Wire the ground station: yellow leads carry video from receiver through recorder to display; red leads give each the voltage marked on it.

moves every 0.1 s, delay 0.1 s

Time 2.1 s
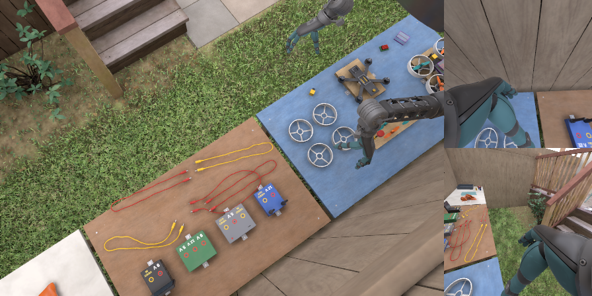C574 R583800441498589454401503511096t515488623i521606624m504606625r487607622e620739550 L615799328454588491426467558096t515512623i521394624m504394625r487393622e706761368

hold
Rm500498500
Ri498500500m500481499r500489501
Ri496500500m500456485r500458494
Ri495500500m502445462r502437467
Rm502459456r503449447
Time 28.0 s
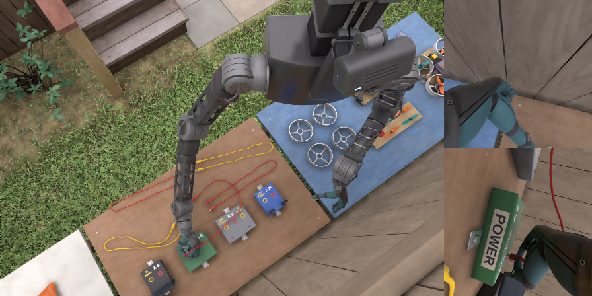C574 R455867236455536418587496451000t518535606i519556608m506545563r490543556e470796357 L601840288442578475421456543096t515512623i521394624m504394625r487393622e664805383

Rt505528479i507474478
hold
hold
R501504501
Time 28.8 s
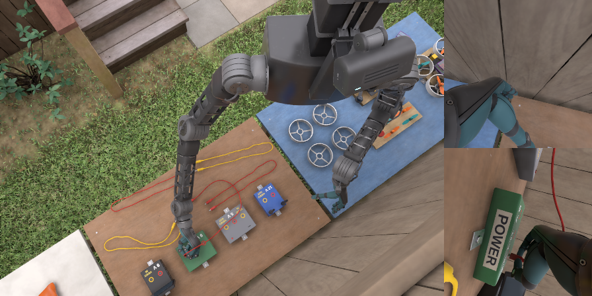C574 R455868236455536418587496451000t518536606i518556608m506545563r490543556e471796357 L600840288442578475422456543096t515512623i521394624m504394625r487393622e664805383

R501510505
R501508505
hold
R501508505
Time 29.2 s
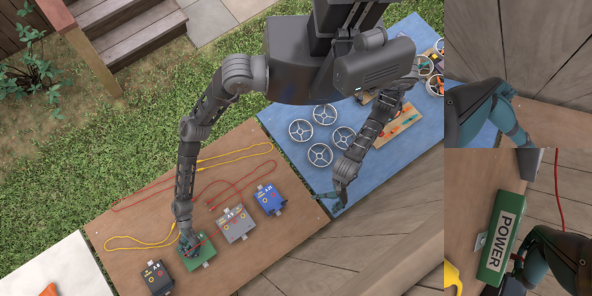C574 R455869236455536418587496451000t517536606i518556609m506545563r490543556e472796357 L600840288442578475422456543096t515512623i521394624m504394625r487393622e664805383

R501509505
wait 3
R501506504
R501503503
R501502501
R500500501
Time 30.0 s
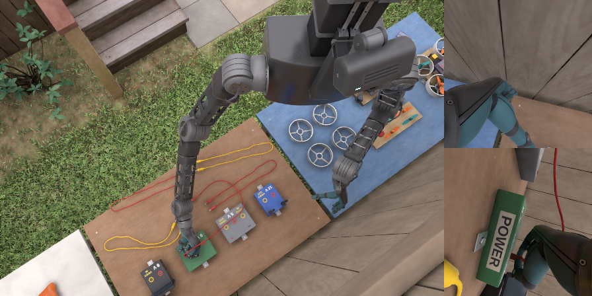C574 R455869236455536418587496451000t517536606i518556609m506545563r490543556e471796357 L601840288442578475421456543096t515512623i521394624m504394625r487393622e664805383

R500499500
hold
Rt504526480
Rt504522484i506477482m500501499r500500499
Rt503519488i505480486m500501498r500501498
Rt502515492i503484490
Rt502514492i503485490r499500500
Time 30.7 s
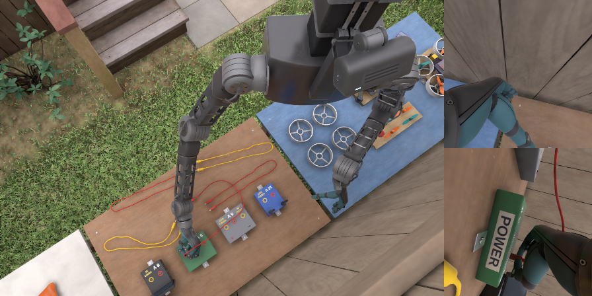C574 R455869236455536418587496451000t518536606i518556609m506546561r490544554e471796356 L601839288442578475421456543096t515512623i521394624m504394625r487393622e664805383

Rm500500501r500500501
hold
Rt501511494i502489493
Rt500504498i500496498m500500499
Rt500499500i500501500r500500499
Rt500497500i500503500
Rt500495501i500505500
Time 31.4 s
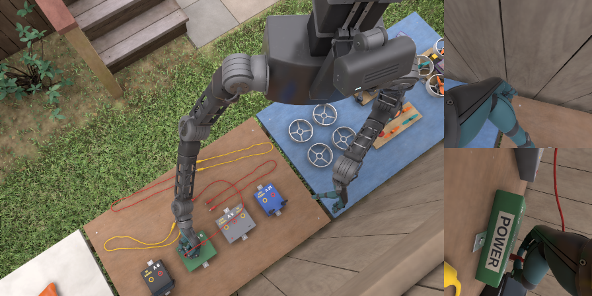C574 R456869236455536418587496451003t518534607i519558609m506546561r490544555e471796357 L601840288442578475421456543096t515512623i521394624m504394625r487393622e664805383

Rt500492501i499509499m500499505r500498504
Rt500496500i499507499r500497507
Rt499499499i499503499m500498508r500499507
Rm500500506r500499506
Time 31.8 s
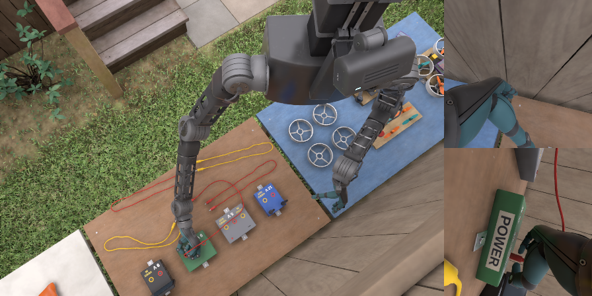C574 R455869236455536418587496451013t518528607i518566608m506545565r490541559e471796357 L601840288442578475421456543096t515512623i521394624m504394625r487393622e664805383

Ri500499500m500500506r500499505
Rt500501500m500500505
R501500502
R502499506r500500501
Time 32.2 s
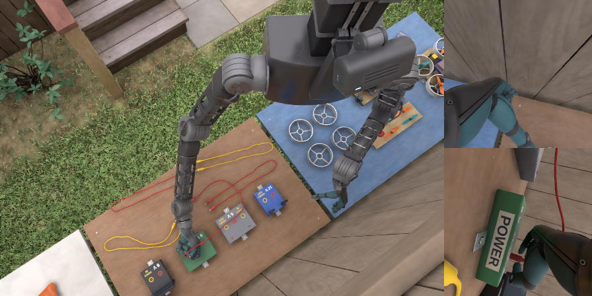C574 R455869236455536418587496451011t517529606i518565608m506544573r490540565e471796356 L601840288442578475421456543096t515512623i521394624m504394625r487393622e664805383

R503498512m500500501
R504497518
R506495526
R506493531501500502500
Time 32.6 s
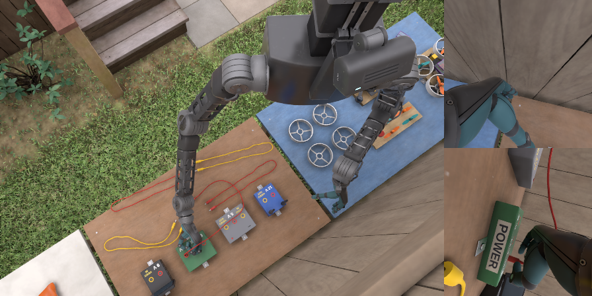C574 R457868242455536418587496450010t517529606i518565608m506544574r490540566e470797363 L601840288442578475422456543096t515512623i521394624m504394625r487393622e664805383

R505491531505500510500
R504490525509500519500
R501490519512500524500
R499492514513499525500
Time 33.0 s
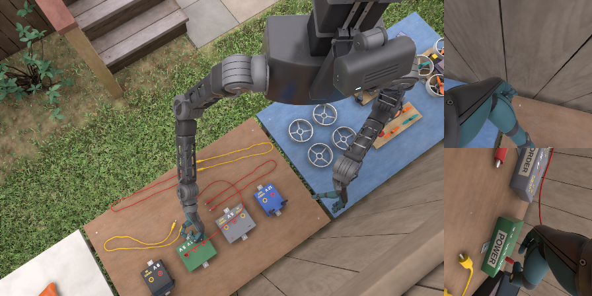C574 R459864254448535422585517451010t517529606i518565608m506544574r490540566e465795378 L601840288442578475422456543096t515512623i521394624m504394625r487393622e665805383

R499493512514498525500e476480498
R499494511516497525500e474476490
R499495512517495524500
R498496512518494523500
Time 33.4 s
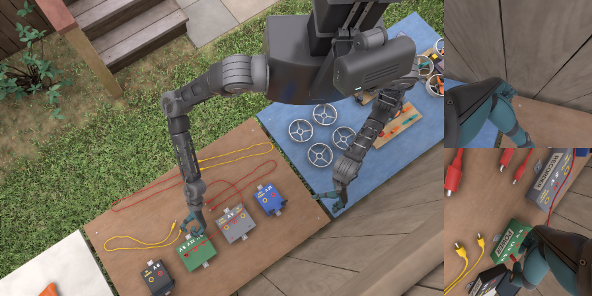C574 R458861259439531427573557462010t517529606i518565608m506544574r490540566e455787379 L601840288442578475421456543096t515512623i521394624m504394625r487393622e665805383

R497497513519494523500
R498497514519493522500
R499498514520492520500
R499498514521491518500
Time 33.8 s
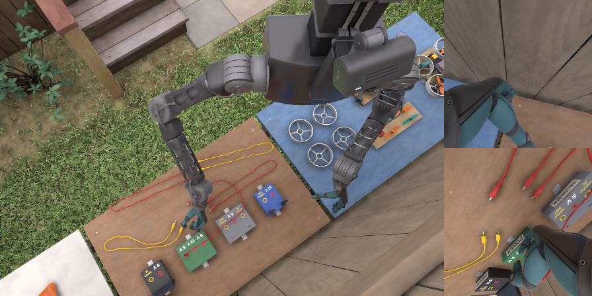C574 R457859265436529429552585489010t517529606i518565608m506544574r490540566e447777370 L601840288442578475421456543096t515512623i521394624m504394625r487393622e664804383

R501498514522490517500
R501499514523490517500
R502500514523490515500
R503500514524489514500
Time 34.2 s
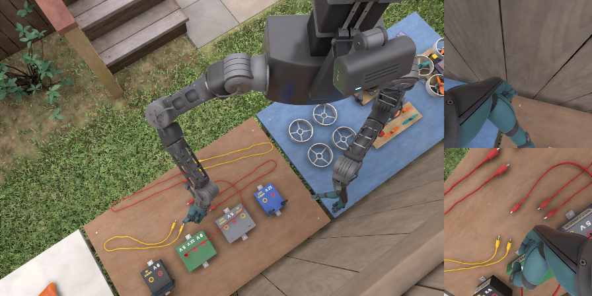C574 R457859271438537430528593524010t517529606i518565608m506544574r490540566e445773364 L601840288442578475421456543096t515512623i521394624m504394625r487393622e664804383

R503500515524489512500
R504500515525489511500
R504501515526488509500
R505502515526488508500
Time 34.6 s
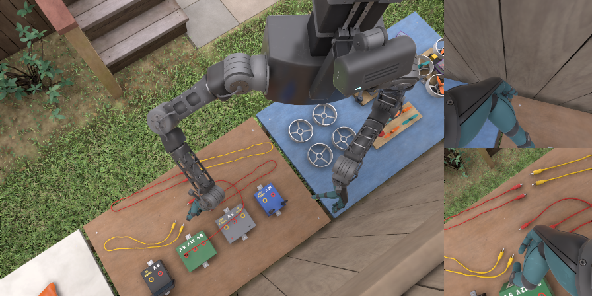C574 R459859278442551436506581559010t517529606i518565608m506544574r490540566e447773358 L601840288442578475421456543096t515512623i521394624m504394625r487393622e664805383

R506503515526489506500
R507504515527489505500
R507505514527489504500
R507507514527489502500
